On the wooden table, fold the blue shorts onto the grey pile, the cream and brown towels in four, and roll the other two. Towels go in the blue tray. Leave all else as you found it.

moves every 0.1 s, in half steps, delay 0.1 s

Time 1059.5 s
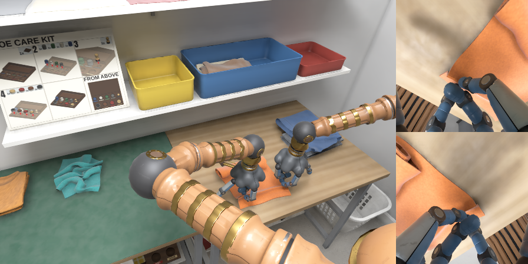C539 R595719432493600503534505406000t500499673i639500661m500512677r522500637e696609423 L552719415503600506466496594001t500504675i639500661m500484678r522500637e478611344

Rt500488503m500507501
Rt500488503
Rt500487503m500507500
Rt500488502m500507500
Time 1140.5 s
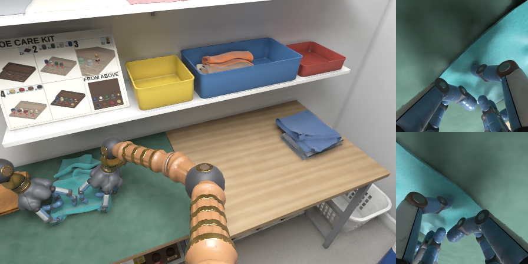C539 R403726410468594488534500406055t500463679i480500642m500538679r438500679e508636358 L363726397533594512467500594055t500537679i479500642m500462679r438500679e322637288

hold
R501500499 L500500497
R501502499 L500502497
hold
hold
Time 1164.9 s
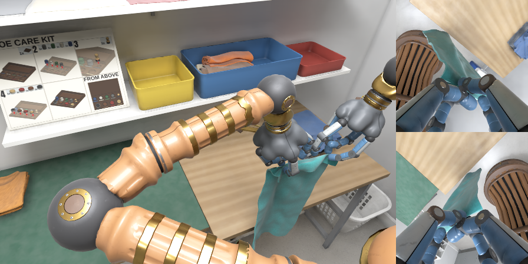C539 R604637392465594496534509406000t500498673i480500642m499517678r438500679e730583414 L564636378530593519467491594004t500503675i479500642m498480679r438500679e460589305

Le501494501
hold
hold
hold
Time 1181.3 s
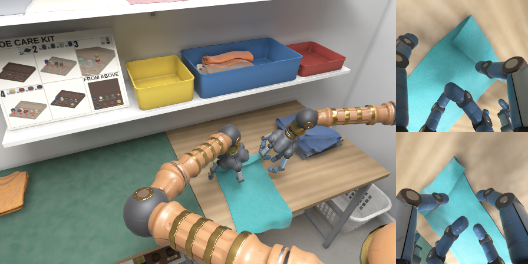C539 R581710456466593513532525409074t500453679i554500687m500547679r503500654e706623422 L543710442518593532468475591075t500547679i613500678m500452679r522500638e475628331

R487500518499502490500i517500500r508500494 L494500523491500506500i511500494
R487502518497502491500i517500500r508500494 L493502521490500507500i509500494
R487502518496502490500i517500499r508500494 L495504521490498507500i509500494
R488502520497500489500i517500498r508500493 L495502521493498507500i509500493
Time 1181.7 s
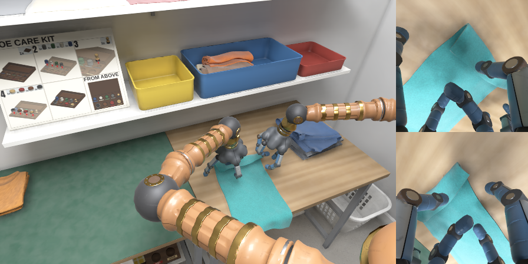C539 R578711460473596511533520408074t500453679i575500687m500547679r513500646e697621424 L541711448514596525469481593075t500547679i626500671m500452679r523500638e480625339

R487502518497500489500i517500497r508500492 L495502521493498507500i510500493
R487502518499502490500i517500496 L493502521491498506500i510500493
R487504518497502491500i517500496 L494502523491498506500i507500495
R488504520496502490500i517500495 L494502523493498507500
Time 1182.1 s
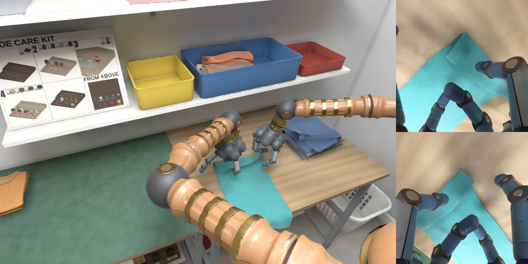C539 R575712465481598509534515407074t500453679i595500684m500547679r521500639e687620425 L539712453510598518468486594075t500547679i637500663m500452679r523500638e486624346

R486502520497502489500i515500494 L494502523491498508500
R486502520499502490500i512500495 L495502521490498507500
R487502518499502490500i512500494e438496499 L495502521491498506500
R488502517499502490500i512500494e441498496 L495502521494498506500
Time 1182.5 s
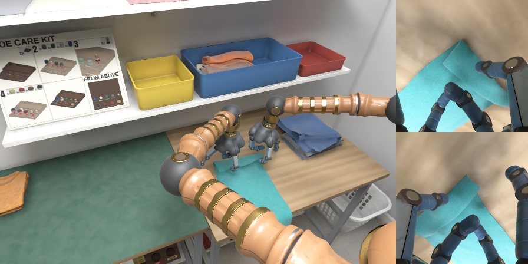C539 R572713470489599506533509406074t500453679i613500678m500547679r522500638e676620426 L537713458505599511467491594075t500547679i640500661m500452679r523500638e493622354

R493498510i511500494e459502498 L498500510496500504500
R500498500499500499500i511500493 L500498500
R503496497500500500500i510500493
Ri510500493
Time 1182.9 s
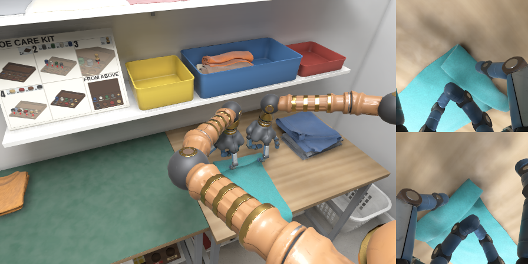C539 R571713472493600504533506406074t500453679i626500670m500547679r522500638e669619425 L537714460503600508467493594075t500547679i640500661m500452679r523500638e498622358

Ri511500492 Lt500487501m500489501
Ri509500493 Lt500491503m500487501
Lt500491503m500487501
L501498499t500487499m500487500
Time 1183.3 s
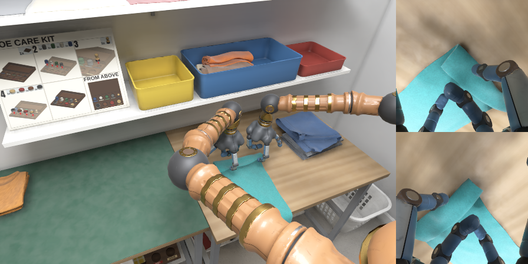C539 R571713472493600505533507406074t500453679i638500662m500547679r522500638e669618425 L537714460503600508467493594076t500538681i640500661m500443680r523500638e498622358

Lt500485498m500488500
Lt500488497m500488499
Lm500491499
hold
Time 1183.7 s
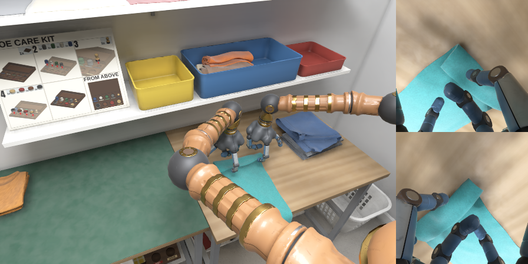C539 R571713472493600505533507406074t500453679i639500661m500547679r522500638e669618425 L537714460503600508467493594075t500523679i640500661m500429679r523500638e498622358

hold
hold
Rt500509503m500511500
hold
Rt500510502m500511500
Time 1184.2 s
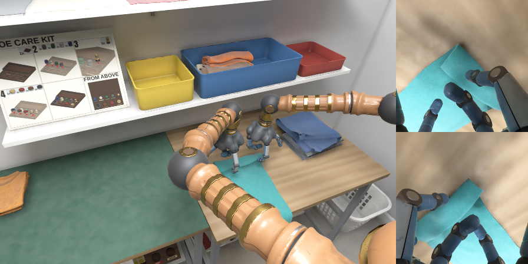C539 R571713472493600505533507406075t500455680i639500661m500549679r522500638e669618425 L537714460503600508467493594078t500522679i640500661m500425679r523500638e498622358

Rt500515498m500511500
Rt500516497
hold
hold
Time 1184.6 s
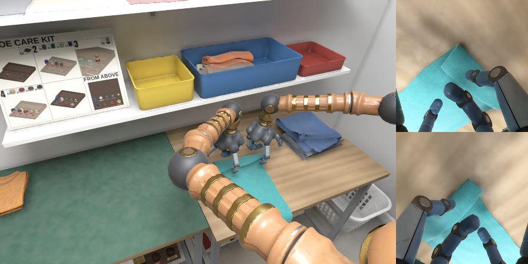C539 R571713472493600505533507406071t500472680i639500661m500563679r522500638e669618425 L537714460503600508467493594078t500522679i640500661m500425679r523500638e498622358

hold
hold
R497508508497500500500 L496508513497500500500
R493518518496500499500 L490518530496500499500
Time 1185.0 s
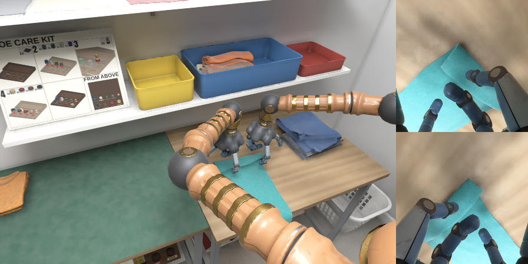C539 R571714472493600505533507406067t500478679i639500661m500565679r522500638e669618425 L536714461503600508467493594078t500522679i640500661m500425679r523500638e498622358

R491524523494500497500 L488522537494500497500
R493524521494500497500 L490524532493500498500e567512540
R497530511 L494530517
R501538501500500500500 L499536504
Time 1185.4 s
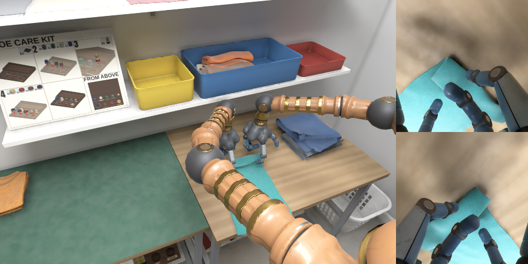C539 R569719477494600500533501406067t500478679i639500661m500565679r522500638e660622423 L534720468505600503467499594078t500522679i640500661m500425679r523500638e509624365

R504530496 L500530497
R501516496 L501516496
L500504497
R500500497500500500500
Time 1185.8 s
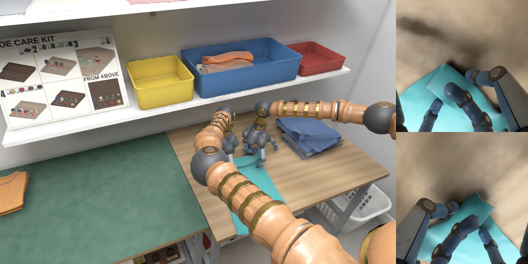C539 R569725477494600499533501406067t500478679i639500661m500565679r522500638e658627422 L534726468504600503467499594078t500522679i640500661m500425679r523500638e512628366

hold
hold
Lm500513500
Lm500512501
Lm500512501
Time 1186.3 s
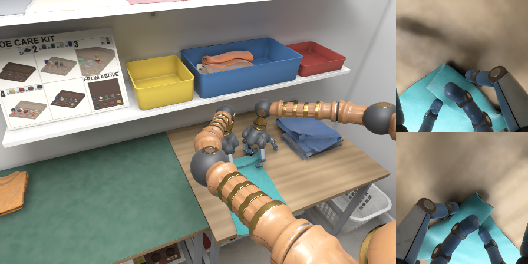C539 R569726477494600499533501406067t500478679i639500661m500565679r522500638e658627422 L534726468504600503467498594076t500522679i640500661m500427679r523500638e512628366

Lm500511501
Lm500512500
Lm500512500
Lm500512499
